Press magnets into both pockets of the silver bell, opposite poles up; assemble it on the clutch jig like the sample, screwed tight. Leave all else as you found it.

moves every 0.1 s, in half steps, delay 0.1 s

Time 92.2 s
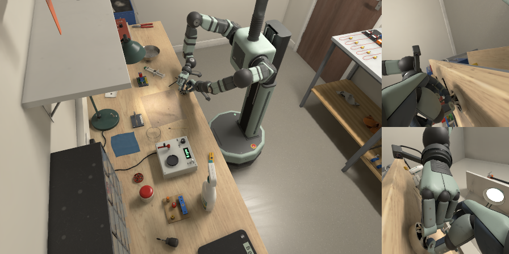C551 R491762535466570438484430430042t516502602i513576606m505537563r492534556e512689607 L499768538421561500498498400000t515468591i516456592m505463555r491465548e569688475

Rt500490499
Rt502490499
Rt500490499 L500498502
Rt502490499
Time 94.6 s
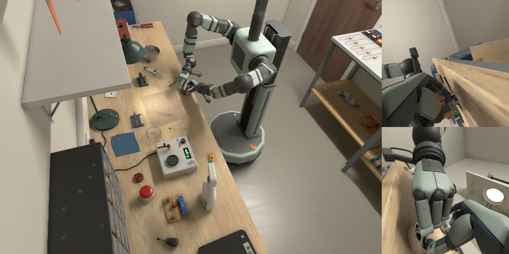C551 R492762536466570438483430430043t516501602i513576606m505537563r492534556e513689607 L499768538414550502498501400000t515468591i516456592m505463555r491465548e569693472

L504502502501500510500
hold
hold
Rt501492499
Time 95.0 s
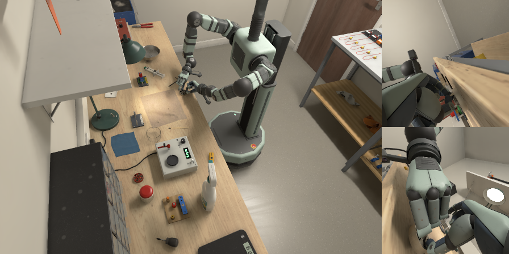C551 R492762535466571438484430430043t516500601i513576606m505537563r492534556e513689607 L499768538411545502498501400000t515468591i516456592m505463555r491465548e569697470

hold
hold
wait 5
L500500500
hold
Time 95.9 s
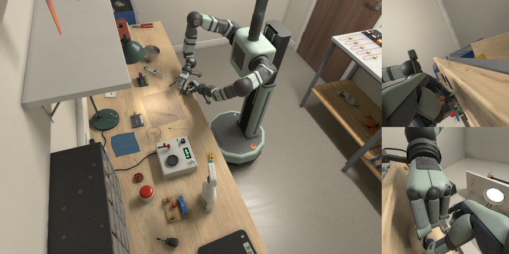C551 R492762535466570438484430430043t516500601i513576606m505537563r492534556e513689607 L499768538411545502498501400000t515468591i516456592m505463555r491465548e569697470

hold
L502502502
L504502502
L506502501
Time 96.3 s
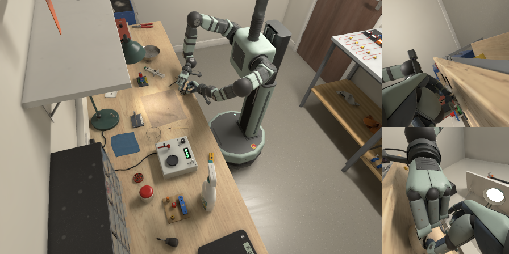C551 R492762535466570438484430430043t516500601i513576606m505537563r492534556e513689607 L499768538411545502498501400000t515468591i516456592m505463555r491465548e569697470

L506500501
L506500501
L508500501
L508500501
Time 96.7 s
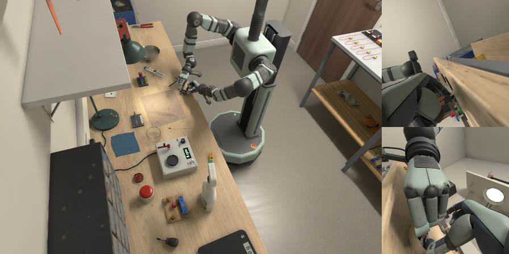C551 R492762536466570438484430430043t516500601i513576606m505537563r492534556e513689607 L500768538411545502498501400000t514468591i516456592m505463555r491465548e570697469

L508496501
L508492501
R500494502 L510488499500500496500
R502486504500498498500 L516486498501500490500
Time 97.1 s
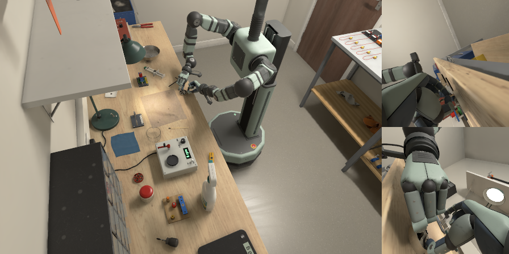C551 R492762536466570438484430430043t516500601i513576606m505537563r492534556e513689607 L502768538411545502498501400000t515468591i516456592m505463555r491465548e571697469

R503484508507496493500 L522484499499500488500e523476495
R504486515516492486500t497506503 L527484497499500490500e523476497
R506492519527484479500t497510504 L527486497499500490500e518476500
R507500525536480472500t497510503 L520490498499500490500
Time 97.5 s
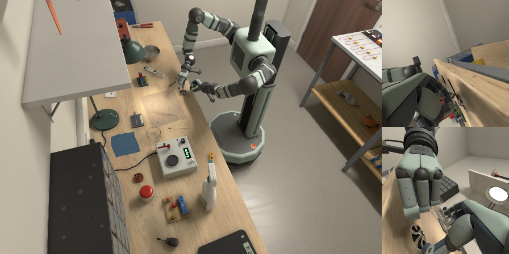C551 R492760537472576441482436425050t516494601i513576606m505537563r492534556e516681607 L506765537415552502498501400000t515468591i516456592m505463555r491465548e575692468

R505504529542478469500t498505502 L510494499
R504506531544476469500 L504498500500500498500
R507506529546472473500
R509508527545470475500 L500498502
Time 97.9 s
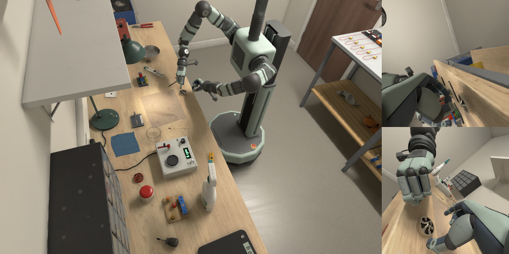C551 R494761543500593464485464408041t513503605i513576606m505537563r492534556e525672605 L509764536417556502499501400000t515468591i516456592m505463555r491465548e578689468

R513508522541472479500
R516508516532478486500
R521508509521486492500
R524510503511492495500
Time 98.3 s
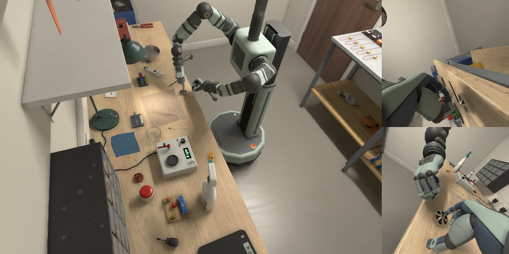C551 R497763549519598495501495400041t513503605i513576606m505537563r492534556e526672600 L509764536417556502498501400000t515468591i516456592m505463555r491465548e578689468

R516506502
R506502501
hold
hold
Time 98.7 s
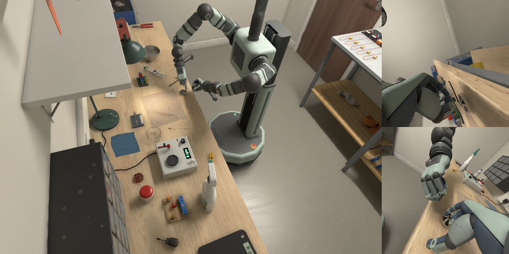C551 R500765549521598501505500400041t513503605i513576606m505537563r492534556e527673598 L509764537417556502498501400000t515468591i516456592m505463555r491465548e578689468

hold
hold
hold
R504498502
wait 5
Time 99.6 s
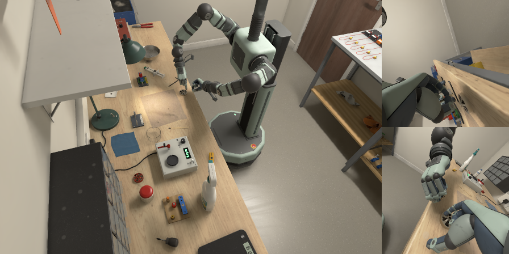C551 R500765549521598501505500400041t513503605i513576606m505537563r492534556e527672598 L509764536417556502498501400000t515468591i516456592m505463555r491465548e578689468

hold
hold
hold
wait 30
Lt500495497i500504499
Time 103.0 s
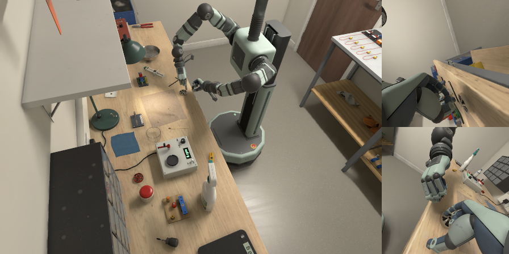C551 R500765549521598501505500400041t513503605i513576606m505537563r492534556e527672598 L509764536417556502498501400000t515468591i516456592m505463555r491465548e578689468

hold
hold
hold
hold
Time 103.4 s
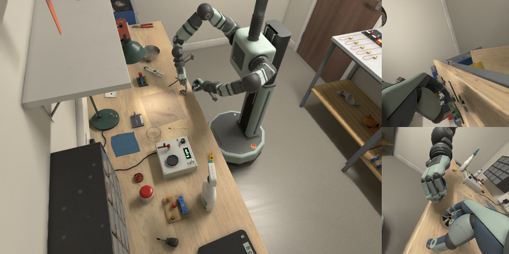C551 R500765549521598501505500400041t513503605i513576606m505537563r492534556e527672598 L509764536417556502498501400000t514467590i516456593m505463555r491465548e578689468

hold
R500506500
R500512500
R500514500
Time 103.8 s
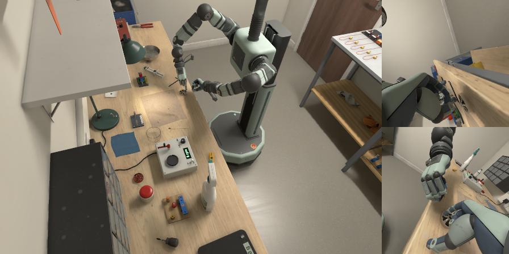C551 R500766549521598501505500400041t513503605i513576606m505537563r492534556e527673598 L509764537417556502498501400000t514467590i516456593m505463555r491465548e578689468

R500510500 Lt501496498i501505497
hold
hold
hold
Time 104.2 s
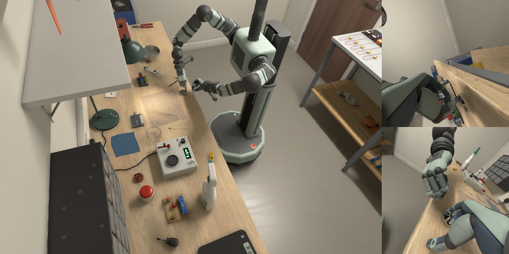C551 R500768548521598501505500400041t513503605i513576606m505537563r492534556e526674598 L509764536417556502498501400000t514467590i516456593m505463555r491465548e578689468

R502502502
R502506502
R502508502
R502508502
R502512502
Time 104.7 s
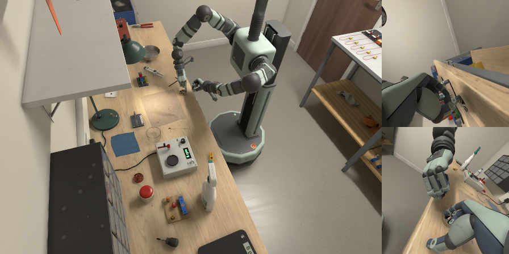C551 R500768548521598500505499400041t513503605i513575606m505537563r492534556e525675597 L509764537417556502498501400000t514467590i516456593m505463555r491465548e578689468

R502514502
R502518502
R502522502
R500500502502500500500
